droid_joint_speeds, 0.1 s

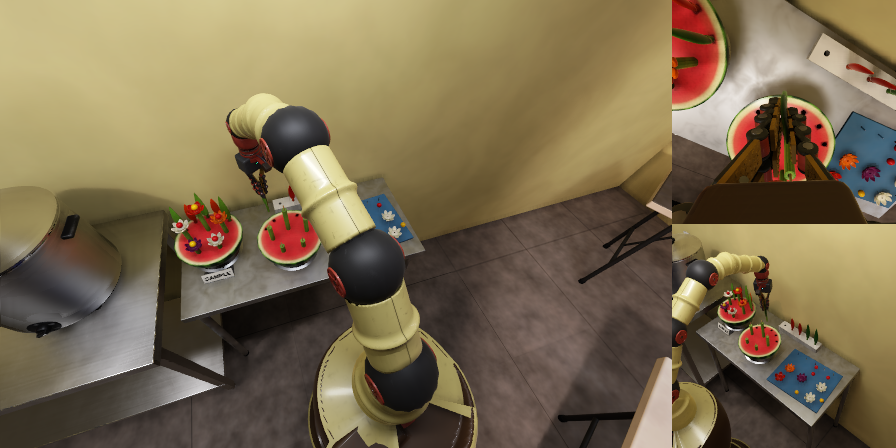R joints 5 36 20 65 0 58 -16, 755 -60 244, 1 0 -100, 20 -98 1, 6. Torso joints 299. Camera 40 146 982, 47 -36 -80, -60 -80 0

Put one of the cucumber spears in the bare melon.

[-0.06, -0.22, 0.09, 0.22, 0.05, -0.12, -1.28, 1.00, 0.000]
